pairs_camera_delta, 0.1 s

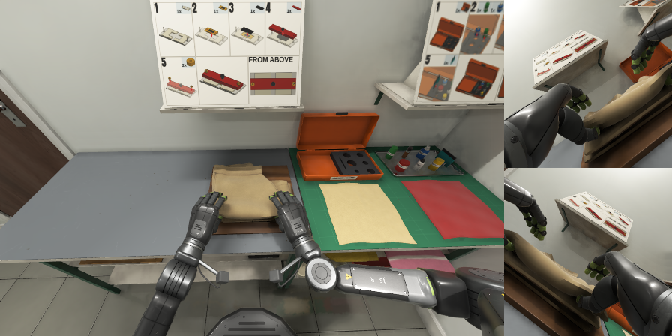R 74 128 588, -28 -15 95, -19 -96 -21, 47, tips 15 16 125, 21 78 125, 4 78 125, -13 78 122, -28 80 110. L -97 128 583, 23 -16 96, -16 97 20, 47, tips 15 -16 124, 21 -78 125, 4 -78 125, -13 -78 122, -28 -80 110. Base. Head 0 41. Camera 583, 0 -71 -70

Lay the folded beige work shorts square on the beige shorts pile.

R: position x=+0 y=+3 z=-6 grip=+4 thumb thumb_x=+0 thumb_y=-1 thumb_z=+0 index index_x=+0 index_y=+3 index_z=+0 middle middle_x=+0 middle_y=+3 middle_z=+0 ring ring_x=+0 ring_y=+2 ring_z=+0 little little_x=+0 little_y=+3 little_z=+0 | L: position x=+0 y=+3 z=-6 grip=+4 thumb thumb_x=+0 thumb_y=+3 thumb_z=+0 index index_x=+0 index_y=-3 index_z=+0 middle middle_x=+0 middle_y=-3 middle_z=+0 ring ring_x=+0 ring_y=-2 ring_z=+0 little little_x=+0 little_y=-2 little_z=+0 | base forward=+0 left=+0 turn_left=+0.0 | head pan=+0.1 tilt=+0.0
